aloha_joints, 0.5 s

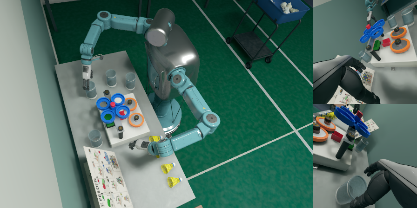R joints 104 34 -93 91 93 -50 -4, 582 -68 156, -1 0 -100, 49 87 0, 85, tips 15 -3 124, 21 97 126, 4 97 126. L joints 64 98 -47 93 124 -69 -52, 439 501 221, 0 -1 -100, -72 70 0, 85, tips 15 3 125, 21 -97 126, 4 -96 125. Torso joints 191. Base. Camera 652 820 1330, -31 -43 -85, -91 39 13
[1.123, 1.718, -0.828, 1.625, 2.168, -1.201, -0.907, 0.88, 0.015, 0.003, 0.125, 0.021, -0.097, 0.126, 0.004, -0.096, 0.125, 1.808, 0.592, -1.623, 1.593, 1.617, -0.875, -0.071, 0.89, 0.015, -0.003, 0.124, 0.021, 0.097, 0.126, 0.004, 0.097, 0.126, 0.191, 0.000, 0.000, 0.000]

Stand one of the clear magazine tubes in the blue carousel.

[1.123, 1.718, -0.828, 1.625, 2.168, -1.201, -0.907, 0.88, 0.016, 0.003, 0.125, 0.021, -0.097, 0.126, 0.004, -0.097, 0.125, 1.783, 0.583, -1.631, 1.582, 1.595, -0.855, -0.073, 0.88, 0.015, -0.003, 0.124, 0.022, 0.096, 0.126, 0.004, 0.096, 0.125, 0.191, 0.000, 0.000, 0.000]
